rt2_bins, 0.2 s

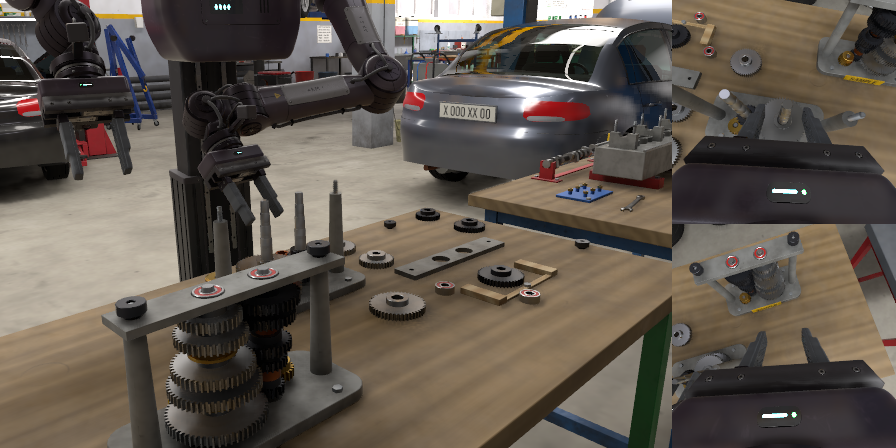R 456 -353 282, 57 0 -82, 0 -100 0, 50. L 378 -93 161, 65 20 -73, 29 -96 0, 53. Base. Camera 1292 -513 439, -82 50 -29, 53 85 -1

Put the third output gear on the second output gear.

0 128 128 128 128 128 128 139 136 137 154 128 128 117 131 128 128 128
